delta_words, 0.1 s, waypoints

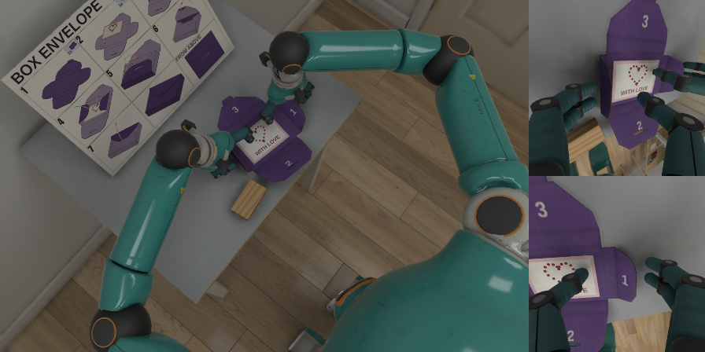R 47 920 443, 1 100 3, 77 -3 64, 74, tips 0 -47 146, 12 45 147, -12 45 147. L -57 901 331, 37 87 32, 66 -49 57, 52, tips 0 36 145, 12 -33 147, -12 -34 147. Base. Camera 1748, 0 96 29, 100 0 0

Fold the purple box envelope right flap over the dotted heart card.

R right 7 up 8 near 2 tipnear 10 tipleft 12 close 1t500501500i500500499m500499500 L right 4 down 6 near 6 tipnear 11 tipleft 13 close 1i500500500m500501500 B500500500
